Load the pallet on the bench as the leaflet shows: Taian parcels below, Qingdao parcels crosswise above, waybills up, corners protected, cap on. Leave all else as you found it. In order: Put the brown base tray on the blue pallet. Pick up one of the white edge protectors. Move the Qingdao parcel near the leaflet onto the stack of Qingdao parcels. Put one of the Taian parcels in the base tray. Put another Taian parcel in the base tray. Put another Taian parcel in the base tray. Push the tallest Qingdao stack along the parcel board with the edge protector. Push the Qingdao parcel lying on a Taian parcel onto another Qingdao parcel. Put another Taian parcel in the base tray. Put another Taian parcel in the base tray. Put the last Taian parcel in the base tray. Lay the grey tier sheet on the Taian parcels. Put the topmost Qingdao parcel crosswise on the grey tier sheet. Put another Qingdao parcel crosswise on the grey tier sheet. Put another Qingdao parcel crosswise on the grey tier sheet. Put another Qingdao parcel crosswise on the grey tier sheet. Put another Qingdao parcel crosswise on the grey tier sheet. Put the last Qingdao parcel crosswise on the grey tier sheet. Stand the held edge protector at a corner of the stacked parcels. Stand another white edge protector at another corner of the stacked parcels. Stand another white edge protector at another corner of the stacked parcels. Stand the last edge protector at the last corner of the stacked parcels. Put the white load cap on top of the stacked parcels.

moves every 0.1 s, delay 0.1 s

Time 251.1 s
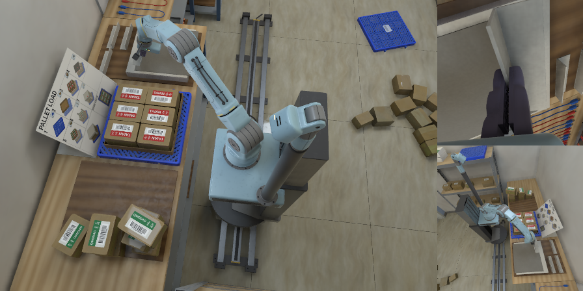C567 R409810505471596503405470511002e470725446

B500457500
B500468500
B500478500
B500490500
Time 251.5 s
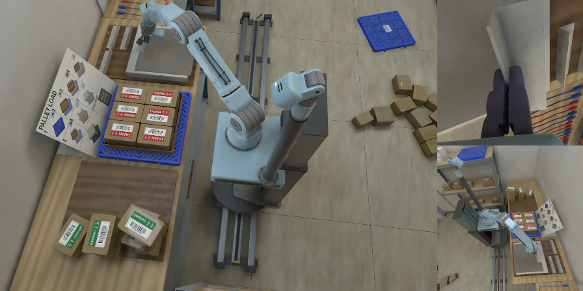C567 R411810524471596503405470511002e472725466

hold
hold
hold
hold
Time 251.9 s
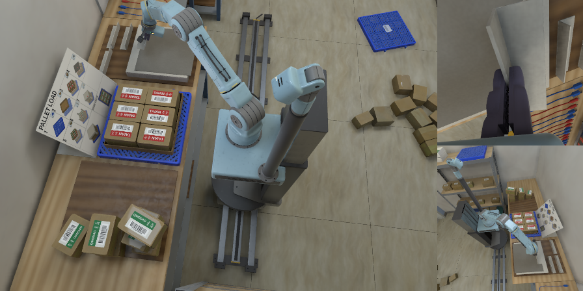C567 R411810526471596503405470511002e472725468

hold
R500509498
R497519496
R487522498
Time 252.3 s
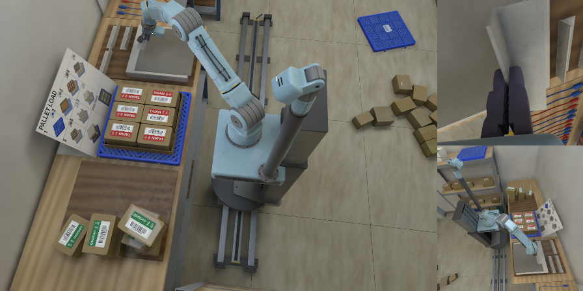C567 R411813526471596503405470511002e471727469

R477520502
R470520504
R469521504
R477522502
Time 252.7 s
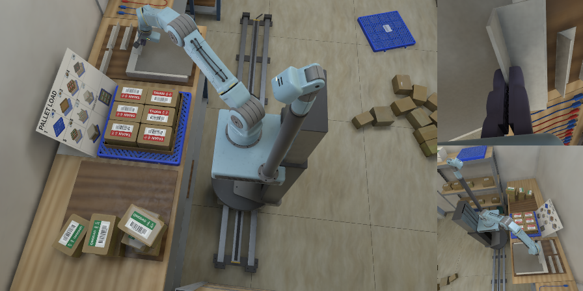C567 R401822527471596503405471511002e463740470

R487522502
R495516501
R498509500
R500503500
